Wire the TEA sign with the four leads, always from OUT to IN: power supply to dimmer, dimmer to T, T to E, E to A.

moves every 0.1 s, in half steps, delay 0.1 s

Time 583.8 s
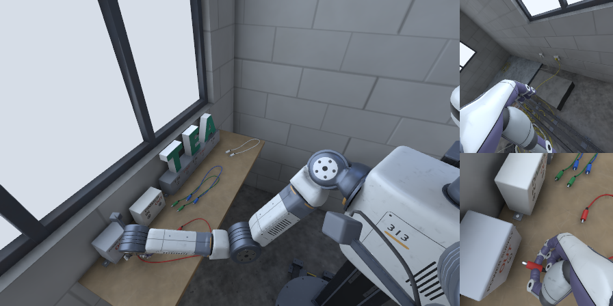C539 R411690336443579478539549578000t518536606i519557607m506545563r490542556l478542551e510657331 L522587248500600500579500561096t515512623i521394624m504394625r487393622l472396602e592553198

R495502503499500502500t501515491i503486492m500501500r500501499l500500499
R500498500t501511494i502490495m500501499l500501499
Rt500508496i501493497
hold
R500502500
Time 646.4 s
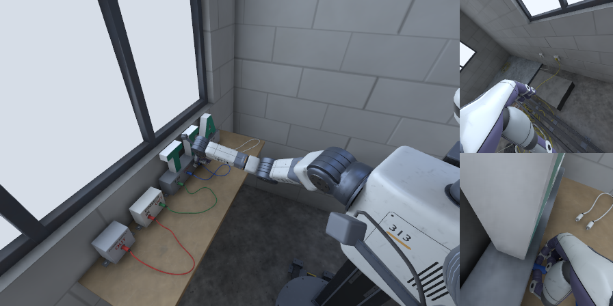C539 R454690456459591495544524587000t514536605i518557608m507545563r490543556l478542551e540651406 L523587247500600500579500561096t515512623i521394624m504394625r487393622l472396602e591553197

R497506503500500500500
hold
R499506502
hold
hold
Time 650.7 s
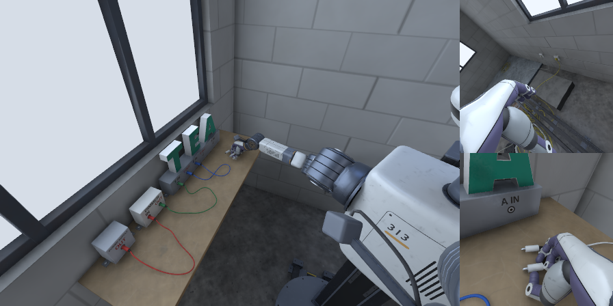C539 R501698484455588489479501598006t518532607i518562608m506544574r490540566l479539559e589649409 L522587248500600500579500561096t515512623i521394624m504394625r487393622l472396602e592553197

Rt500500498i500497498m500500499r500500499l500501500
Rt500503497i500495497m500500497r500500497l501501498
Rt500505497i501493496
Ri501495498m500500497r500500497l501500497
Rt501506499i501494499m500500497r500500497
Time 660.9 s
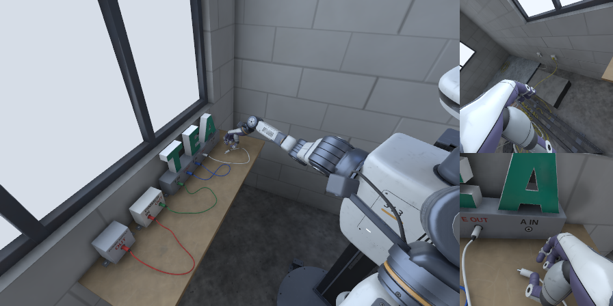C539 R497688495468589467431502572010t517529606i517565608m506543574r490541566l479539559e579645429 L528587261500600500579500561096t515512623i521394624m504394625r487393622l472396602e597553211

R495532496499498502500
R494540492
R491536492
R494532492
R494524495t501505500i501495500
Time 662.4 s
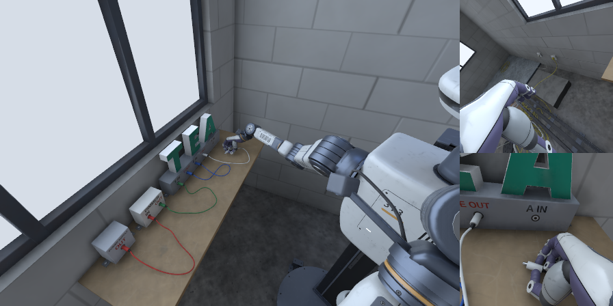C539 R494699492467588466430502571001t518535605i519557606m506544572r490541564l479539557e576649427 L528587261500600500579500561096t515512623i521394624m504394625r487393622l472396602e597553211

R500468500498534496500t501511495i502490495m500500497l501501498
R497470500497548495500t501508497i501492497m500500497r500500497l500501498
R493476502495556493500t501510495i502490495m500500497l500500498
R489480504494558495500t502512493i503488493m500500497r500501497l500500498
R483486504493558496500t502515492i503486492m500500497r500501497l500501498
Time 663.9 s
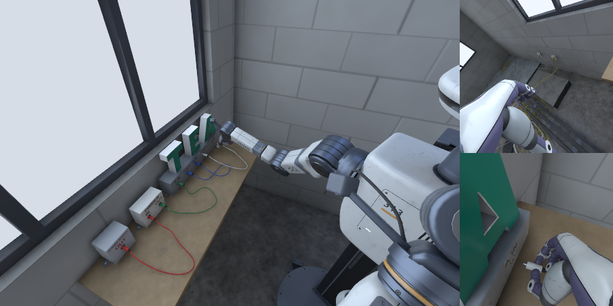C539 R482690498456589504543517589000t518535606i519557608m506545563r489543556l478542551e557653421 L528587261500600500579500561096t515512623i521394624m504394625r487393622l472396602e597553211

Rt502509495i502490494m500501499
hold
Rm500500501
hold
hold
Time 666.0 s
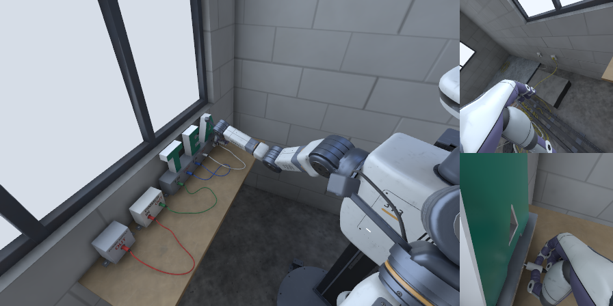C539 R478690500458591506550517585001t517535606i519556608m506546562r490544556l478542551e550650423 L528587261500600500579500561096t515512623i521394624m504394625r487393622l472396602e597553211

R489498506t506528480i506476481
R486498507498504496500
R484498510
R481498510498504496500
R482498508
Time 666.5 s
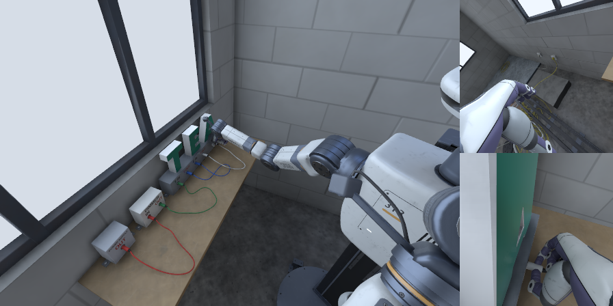C539 R476690501461592506552517584000t517535606i519556608m506545562r490544556l478542551e546648423 L528587261500600500579500561096t515512623i521394624m504394625r487393622l472396602e597553211

R479498508
R477498511500500500500t506527480i506475479
R474498512
R499506502500500500500
hold
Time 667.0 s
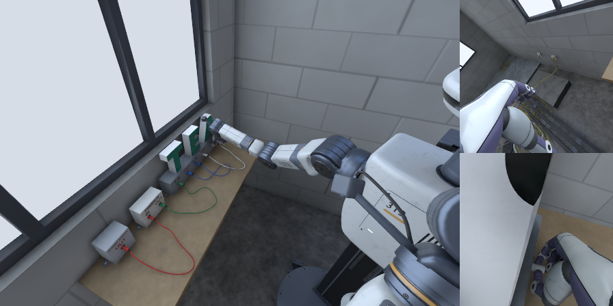C539 R475690501463593506554516582000t512537605i519557608m506545562r490544556l478542551e543645424 L529587261500600500579500561096t515512623i521394624m504394625r487393622l472396602e597553211

hold
hold
R497504500
hold
hold
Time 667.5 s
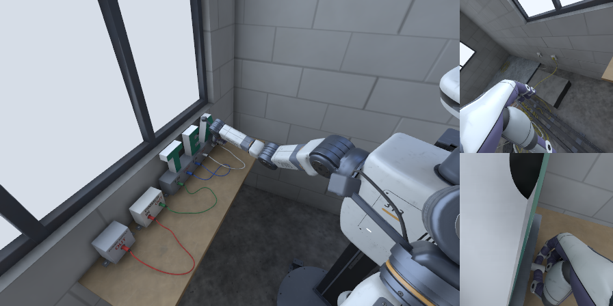C539 R475690501462592506554516583000t513537605i519557608m506545562r490544556l478542551e544646423 L528587261500600500579500561096t515512623i521394624m504394625r487393622l472396602e597553211

R500504500
Rt505517490i503483489
Rt501503499i501496499
R501504498t500498500i500501500
R500504500t500496500i499504500
Rt501493500i499507499m500500502r500499501l500499501
Rt503492502i499508500m500499506r500500503l500500503
Rt503496501i499505500m500499508r500499504l500499503
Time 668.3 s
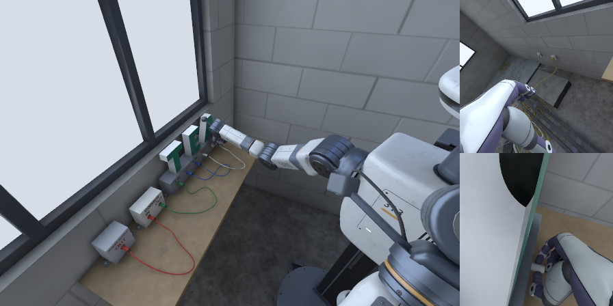C539 R475690501462592506554516583006t513532605i519561608m506545563r490543556l478542551e544646423 L528587261500600500579500561096t515512623i521394624m504394625r487393622l472396602e597553211

Rt503500500i499501500m500499507r500498507l501498506
R504494498t502502500m500500506l500498503
R511480496r500499502l500500503
R522466493t500491501i499510500r500500502l500500502
R540452485t498488501i499512500
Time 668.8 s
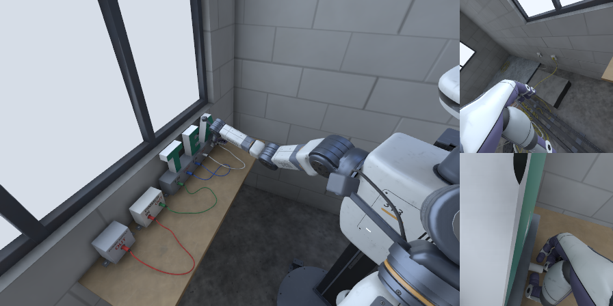C539 R477689501462592506554516583010t517529606i517565608m507543573r490541564l478540557e546647423 L528587261500600500579500561096t515512623i521394624m504394625r487393622l472396602e597553211

R558446476
R570444471t499495500m500500501r500499501
R576446468t500498499l501500501
R573450468e563516494
R565456472l501499501
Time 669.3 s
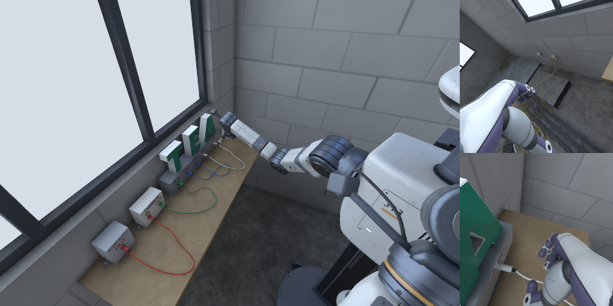C539 R491675495462592507554516583028t516517607i516577608m506544574r490540566l478540559e559653422 L528587261500600500579500561096t515512623i521394624m504394625r487393622l472396602e597553211

R551464478
R536476483
R516488490
hold
hold
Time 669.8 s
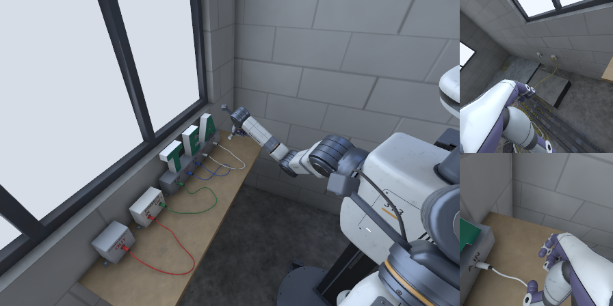C539 R503667489462592506554516583028t516517607i516577608m506544574r490540566l479539560e569655421 L528587261500600500579500561096t515512623i521394624m504394625r487393622l472396602e597553211

hold
hold
hold
hold
hold
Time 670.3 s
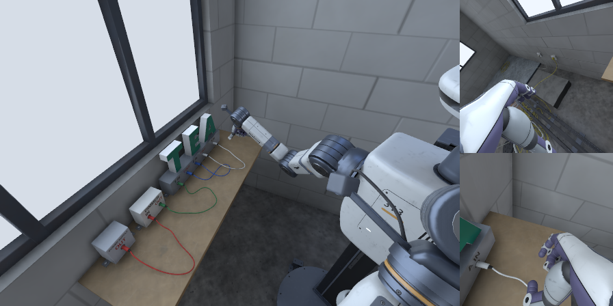C539 R503667489462592506554516583028t516517607i516577608m506544574r490540566l479539560e569655421 L528587261500600500579500561096t515512623i521394624m504394625r487393622l472396602e597553211

hold
hold
hold
hold
hold
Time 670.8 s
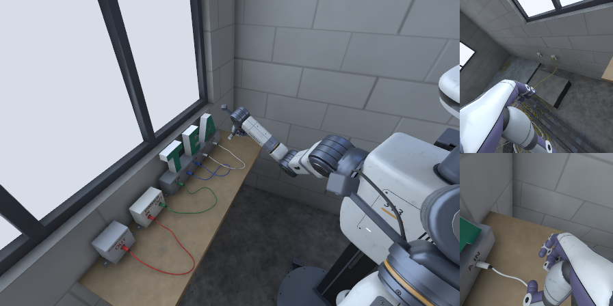C539 R503667489462592506554516583028t516517607i516577608m506544574r490540566l479539560e569655421 L528587261500600500579500561096t515512623i521394624m504394625r487393622l472396602e597553211

done
